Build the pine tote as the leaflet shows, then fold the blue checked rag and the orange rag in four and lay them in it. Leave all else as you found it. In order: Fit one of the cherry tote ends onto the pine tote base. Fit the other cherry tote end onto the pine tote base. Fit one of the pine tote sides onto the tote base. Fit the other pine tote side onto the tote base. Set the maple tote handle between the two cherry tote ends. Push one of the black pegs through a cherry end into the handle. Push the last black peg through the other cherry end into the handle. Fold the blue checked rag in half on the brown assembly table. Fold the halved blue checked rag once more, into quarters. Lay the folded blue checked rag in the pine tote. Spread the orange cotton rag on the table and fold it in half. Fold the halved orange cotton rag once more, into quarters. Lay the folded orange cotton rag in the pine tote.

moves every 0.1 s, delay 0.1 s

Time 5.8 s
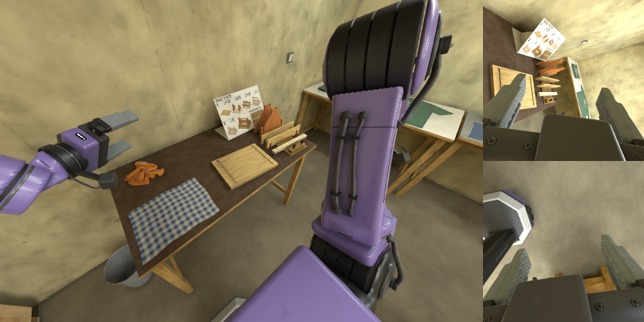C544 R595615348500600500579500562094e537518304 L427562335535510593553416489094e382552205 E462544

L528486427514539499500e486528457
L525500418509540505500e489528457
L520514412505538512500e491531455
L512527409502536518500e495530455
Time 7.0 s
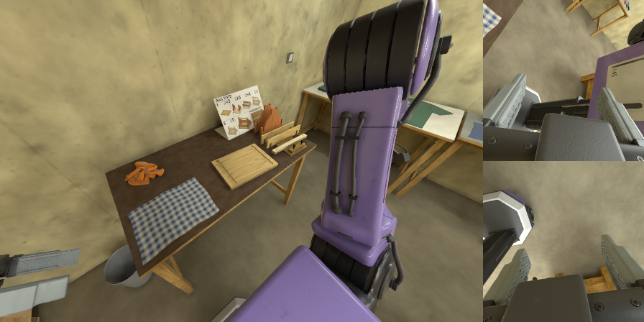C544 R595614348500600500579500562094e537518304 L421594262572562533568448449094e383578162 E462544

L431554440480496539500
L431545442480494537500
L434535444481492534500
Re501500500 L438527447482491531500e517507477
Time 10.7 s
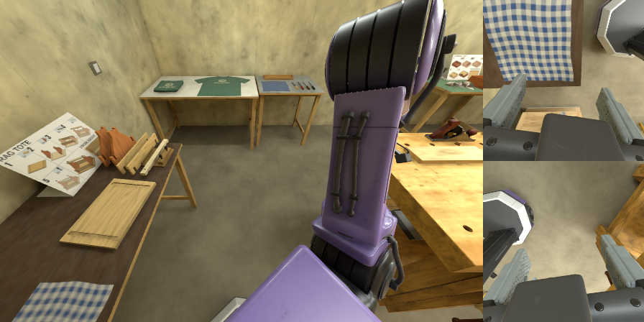C544 R595614348500600500579500562094e539518303 L377616223500600500598500480094e393584147 E462544

B500500441
R499500500 L500500499 B500500449
B500500457
B500500465
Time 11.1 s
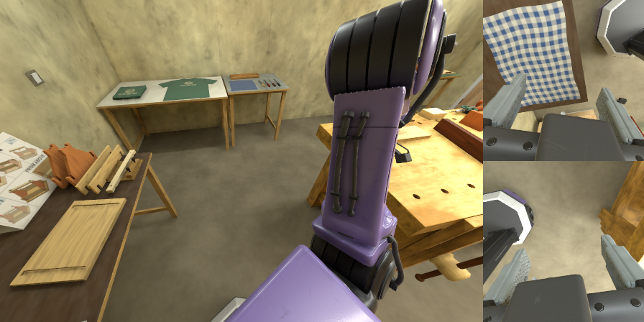C544 R595614348500600500579500562094e538518303 L377616223500600500598500480094e394584146 E462544

R499499500 B500500474
R499499501 L500500499 B500500484
R498500501 L500500498
B504500499
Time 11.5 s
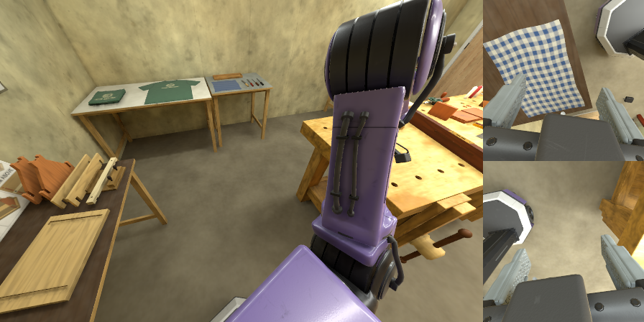C544 R595614348500600500579500562094e537518304 L377616223500600500598500480094e395584144 E462544

R499500500 B512500500
B522500500
B531500501
B539500501
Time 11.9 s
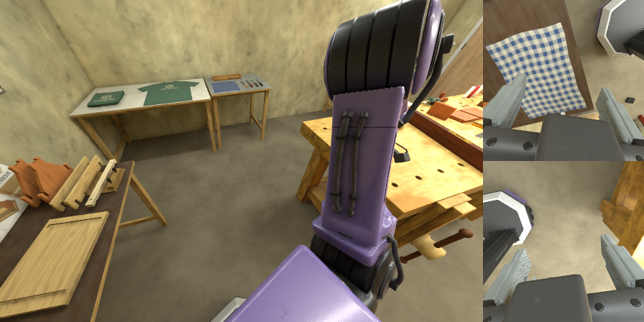C544 R594614348500600500579500562094e535518306 L377615223499600500598501480094e394584147 E462544

B547500500
B554500500
B560500500
B565500500
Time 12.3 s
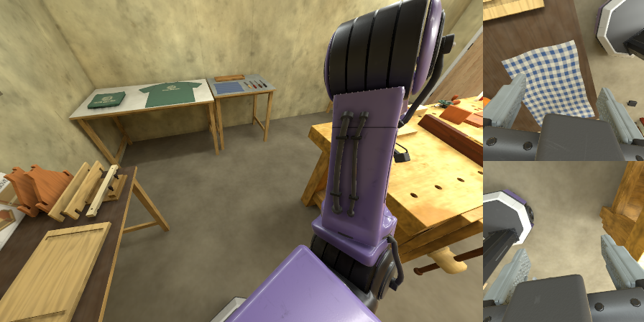C544 R594614348500600500579500562094e534518307 L377616223500600500598500480094e393584147 E462544

B570500500
B573500500
L499500501 B575500500
B576500500
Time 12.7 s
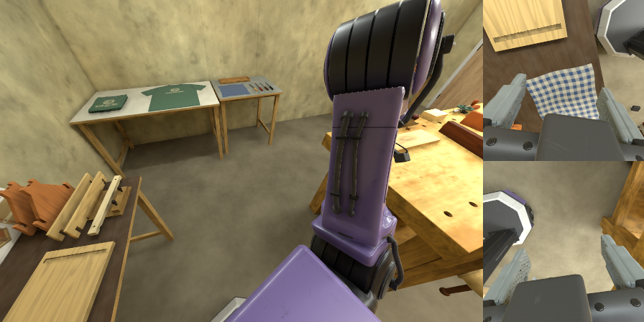C544 R595614348500600500579500562094e534518307 L377616222500600500598500480094e393584147 E462544

B576500500
B574500501
B571500501
B568500500
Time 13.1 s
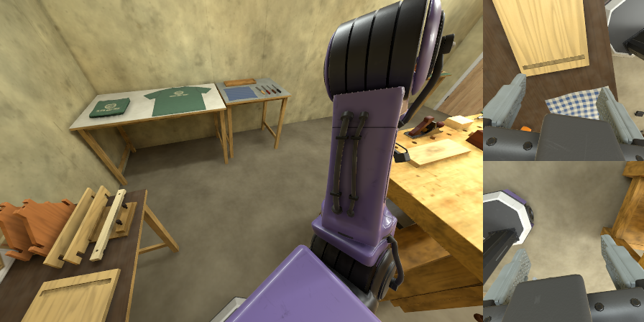C544 R595614348500600500579500562094e537518304 L377616222500600500598500480094e396584144 E462544

B563500500
B557500500
B550500500
B543500500
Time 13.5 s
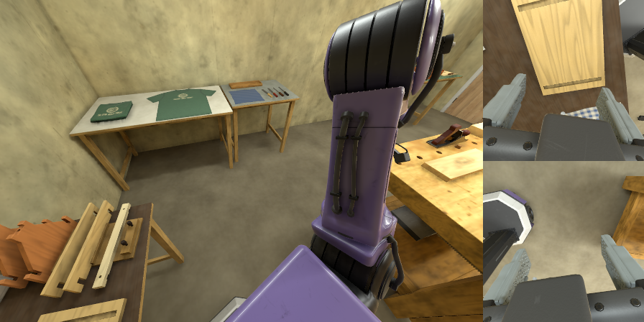C544 R595614348500600500579500562094e536518305 L377616222500600500598500480094e395584146 E462544

B535500500
B526500500
B517500500
hold
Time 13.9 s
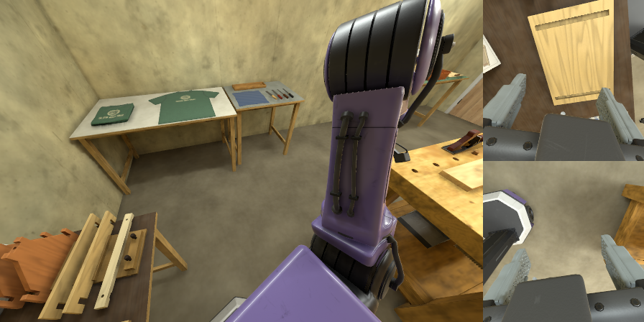C544 R595614348500600500579500562094e537518303 L377616222500600500598500480094e396584144 E462544

hold
hold
hold
hold
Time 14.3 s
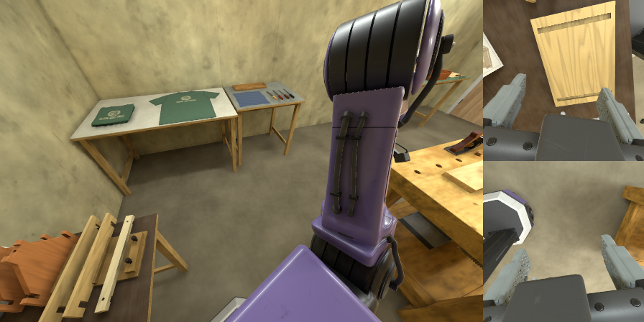C544 R595614348500600500579500562094e536518304 L377615223500600500598500480094e395584145 E462544

hold
B500500501
B500500506
B500500514
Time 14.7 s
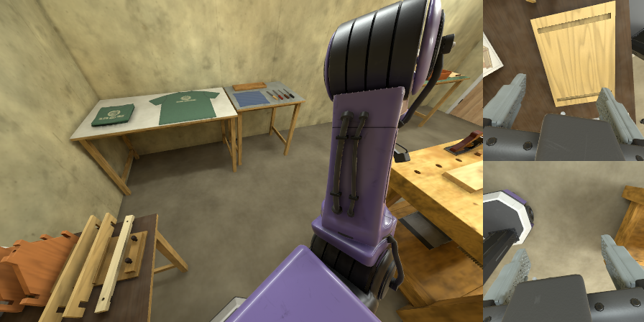C544 R595614348500600500579500562094e537518304 L377616222500600500598500480094e396584144 E462544

B500500523
B500500531
R498500501 L499500499 B500500538
B500500545
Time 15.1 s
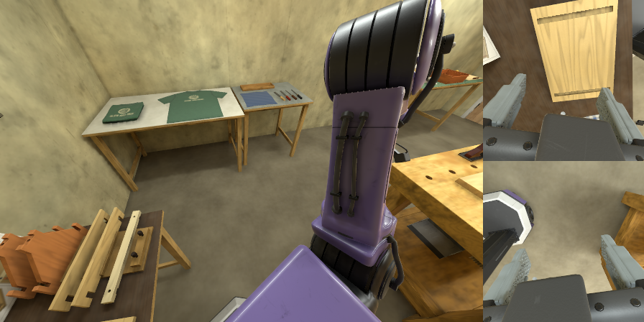C544 R595614348500600500579500562094e536518304 L377616222500600500598500480094e397584142 E462544

B500500552
B500500559
L500500499 B500500565
R499499500 B500500570
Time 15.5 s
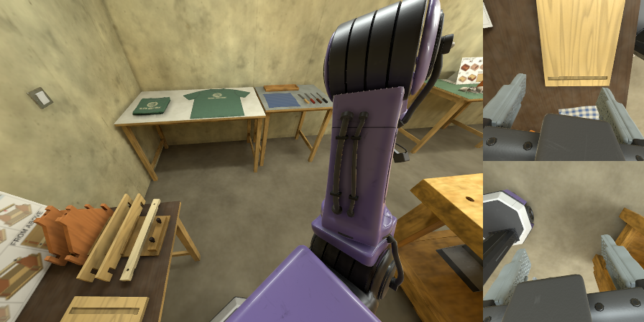C544 R594615348500600500579500562094e535518304 L377615222500600500598500480094e398584141 E462544

B500500575
B500500579
L500500499 B500500583
R500500500 B500500586
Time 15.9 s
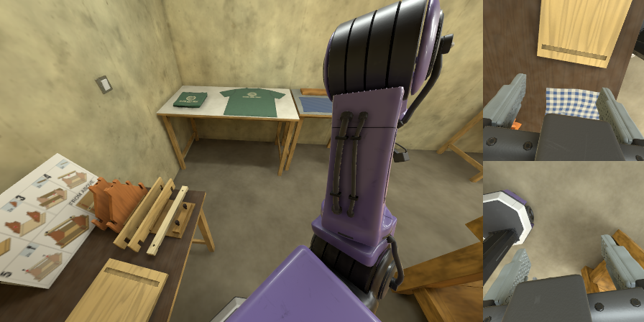C544 R594614348500600500579500562094e534518304 L377616222500600500598500480094e398584141 E462544

B500500588
B500500590
B500500591
B500500591
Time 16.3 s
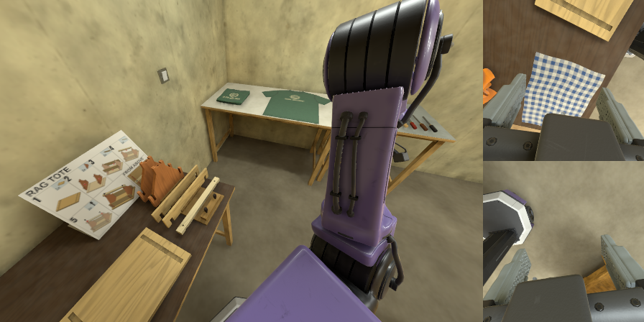C544 R594614348500600500579500562094e534518305 L377616222500600500598500480094e399584140 E462544

B500500590
B500500589
R500500500 B500500587
B500500583
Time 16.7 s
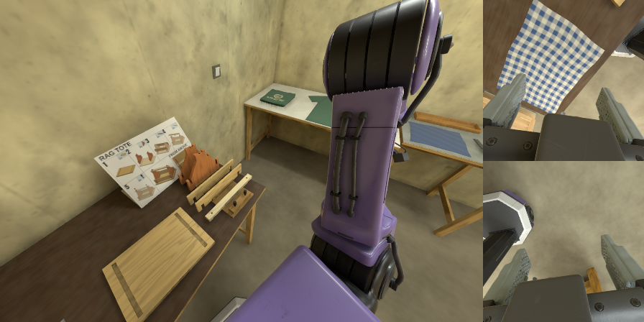C544 R594614348500600500579500562094e534518305 L377616222500600500598500480094e398584140 E462544

B500500579
B500500575
B500500571
B500500566
